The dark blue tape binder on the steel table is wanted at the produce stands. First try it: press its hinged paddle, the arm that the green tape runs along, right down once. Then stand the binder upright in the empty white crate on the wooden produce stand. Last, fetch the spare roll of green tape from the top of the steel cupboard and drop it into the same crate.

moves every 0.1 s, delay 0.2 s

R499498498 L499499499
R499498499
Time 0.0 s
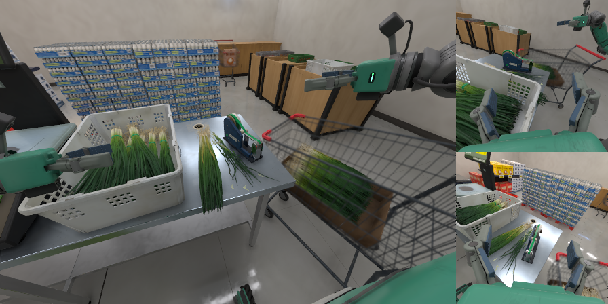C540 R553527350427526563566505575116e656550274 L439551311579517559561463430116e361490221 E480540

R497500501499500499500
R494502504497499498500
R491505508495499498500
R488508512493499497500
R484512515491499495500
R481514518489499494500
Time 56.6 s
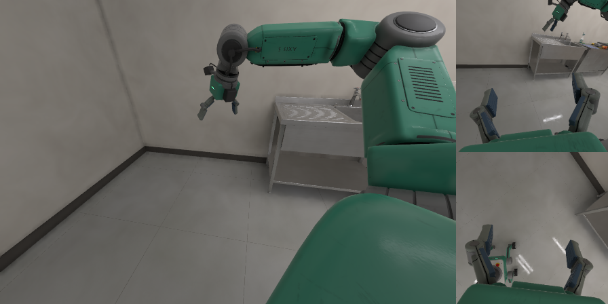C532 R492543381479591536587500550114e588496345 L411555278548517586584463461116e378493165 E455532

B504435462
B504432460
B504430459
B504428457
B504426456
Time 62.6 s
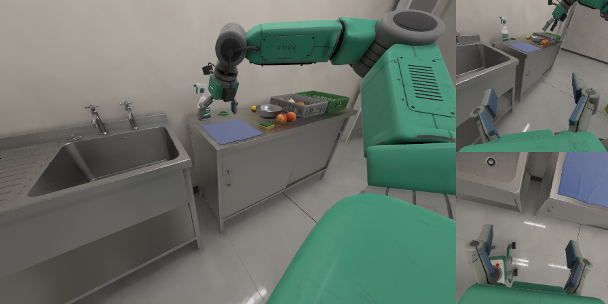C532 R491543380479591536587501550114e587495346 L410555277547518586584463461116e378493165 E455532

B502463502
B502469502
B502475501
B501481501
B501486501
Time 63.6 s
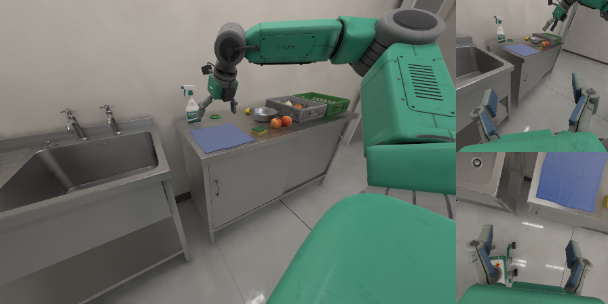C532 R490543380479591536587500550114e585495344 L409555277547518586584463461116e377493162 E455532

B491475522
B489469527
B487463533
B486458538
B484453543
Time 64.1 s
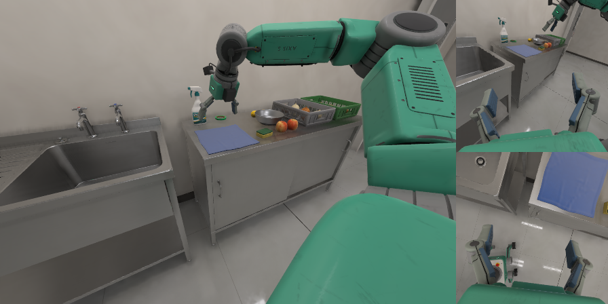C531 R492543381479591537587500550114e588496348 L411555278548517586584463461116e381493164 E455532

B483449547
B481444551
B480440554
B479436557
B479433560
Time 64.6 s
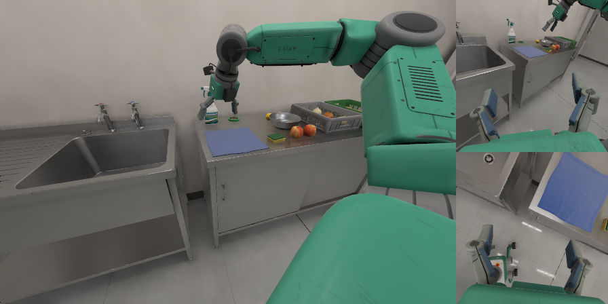C532 R492543381479591537587500550114e587496346 L411555278548517586584463461116e378493165 E455532

B478431562
B477430563
B477428565
B477428565
B477428565
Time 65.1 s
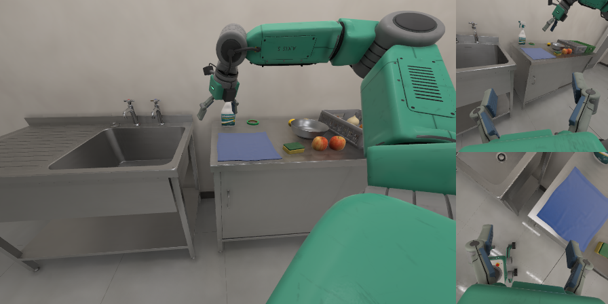C532 R491543381479591536587500550114e587496345 L410555278548517586584463461116e377493164 E455532

B478429564
B478430562
B478433560
B479436558
B480439556
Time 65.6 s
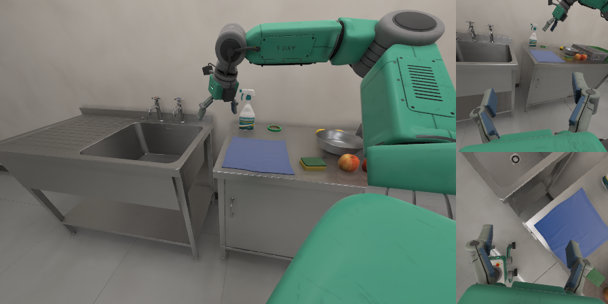C532 R491543380479591536587500550114e587495348 L410555277547517586584463461116e382493162 E455532

B481442553
B482447548
B484451543
B485456539
B487462535
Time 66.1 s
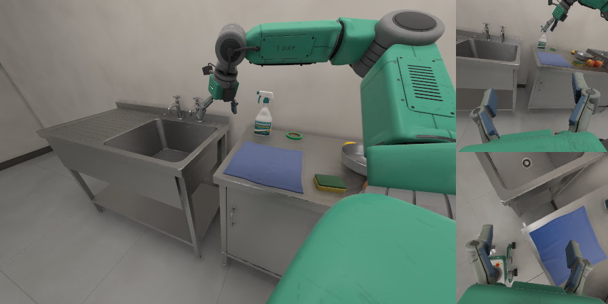C532 R491543380479591536587500550114e586495347 L410555277547518586584463461116e379493162 E455532

B489468530
B491474524
B492480518
B495487512
B498493506
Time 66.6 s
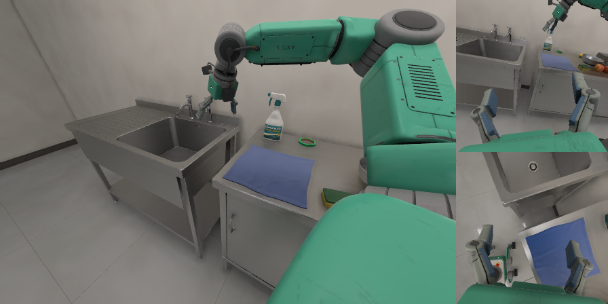C532 R490543380479591536587500550114e585495344 L409555277547518586584463461116e377493162 E455532

hold
hold
hold
hold
hold
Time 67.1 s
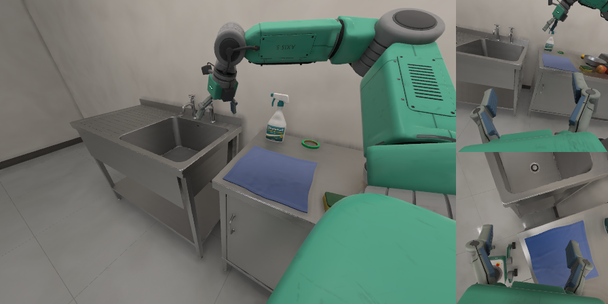C532 R490543380479591536587500550114e585495344 L409555277547517586584463461116e377493163 E455532

hold
hold
hold
hold
R511500501500502500500
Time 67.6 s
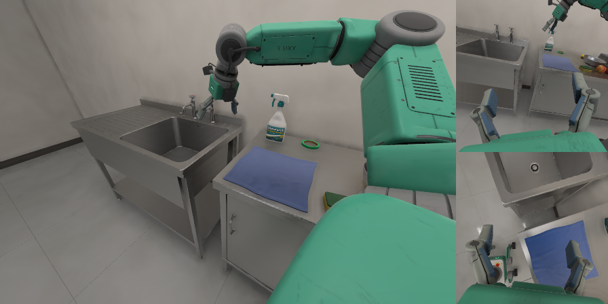C532 R491543380479591536587500550114e586495345 L410555277548518586584463461116e377493164 E455532

R524502504500505500500e517517503
R539505507501509500500e528535507
R547506509501511500500e532547509
R553507511501512500500e533551505
R555508512501512500500e532551500
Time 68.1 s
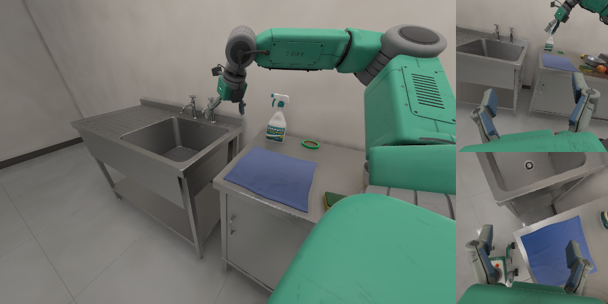C532 R503545383482590539591500542114e597509347 L410555277548517586584463461116e377493164 E455532

R556508511501513499500e528547496
R555507511501513499500e525544493
R555507511501513499500e522543491
R555507511501513499500
R555507510501513499500
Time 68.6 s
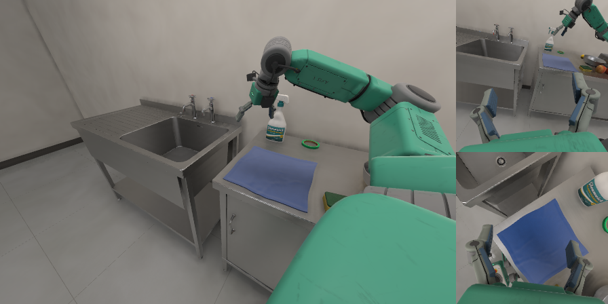C532 R531550389490590543598501521114e613535344 L410555277548518586584463461116e377493163 E455532

R555507510501513499500e517534485
R555506510501513499500e516528483
R556507511501513499500
R556506511501513499500
R555507511501513499500e511518483
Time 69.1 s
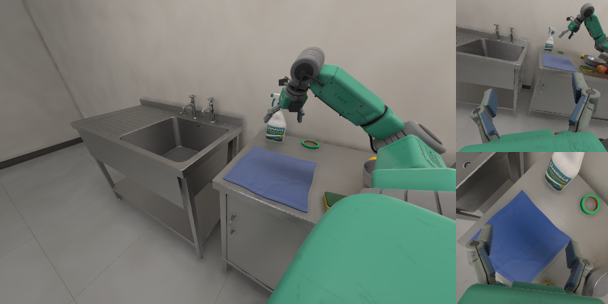C532 R557554395499589545600501501114e620551337 L410555277548518586584463461116e376493163 E455532

R555507511501513499500e511514483
R554508513501512499500
R552512517501511499500
R547517522501510499500
R541523527501508499500
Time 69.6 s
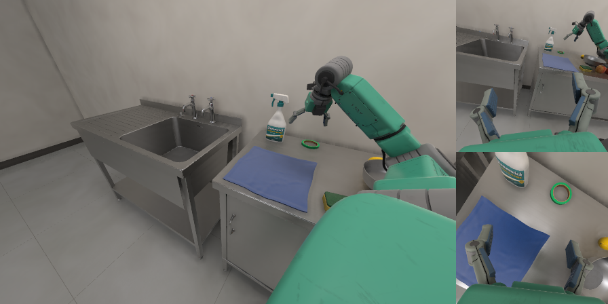C532 R586559401509589545598501478114e626562328 L410555277548517586584463461116e376493164 E455532

R534527531501506499500
R526531535
R519533537
R515532537
R512529533
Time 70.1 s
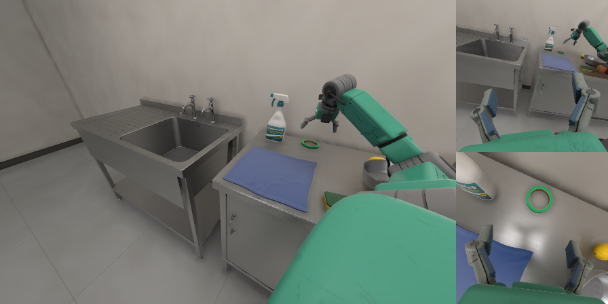C532 R606574418515589543594500466114e627564326 L410555277548518586584463461116e376493163 E455532

R509522525
R506514517
R503505508502500500500
R500499502
hold
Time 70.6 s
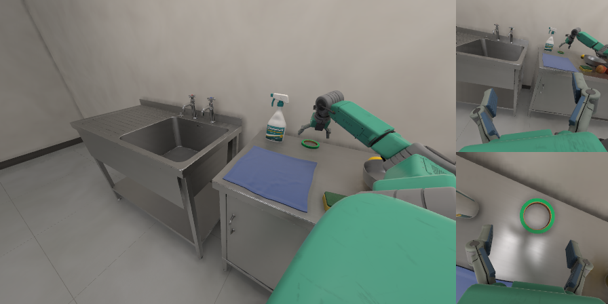C532 R612588432516589543594500466114e625561329 L410555277547518586584463461116e376493163 E455532

hold
R500498499
hold
R500499499
R500499500
R500499500
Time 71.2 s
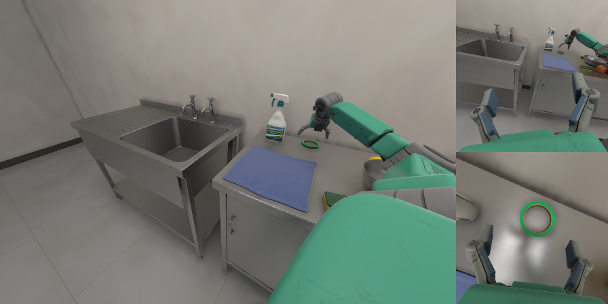C532 R612588433516588544594500466114e625561329 L410555277548518586584463461116e376493163 E455532

hold
hold
R501499499
R504504503
R507511507
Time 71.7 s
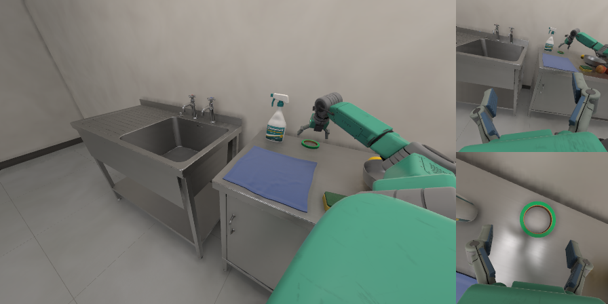C532 R612588433516588544594500466114e625561329 L410555277548518586584463461116e376493163 E455532

R510516511
R511519513
R510518511
R508517508
R505515504
